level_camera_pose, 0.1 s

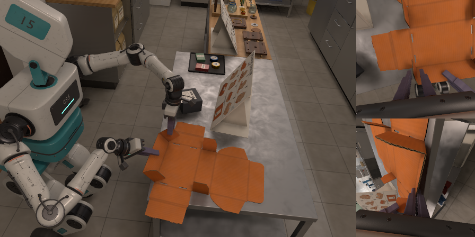R -53 986 861, 70 59 39, -69 71 16, 3. L 13 933 961, -3 100 0, -23 0 -97, 26. Base. Camera 1023, 3 67 74, 100 -5 0
R487747465570559539431571516003 L503733490497600500477500403026 B500500500

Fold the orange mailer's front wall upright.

R487746465567562540428567517000 L506725489498600497486497401026
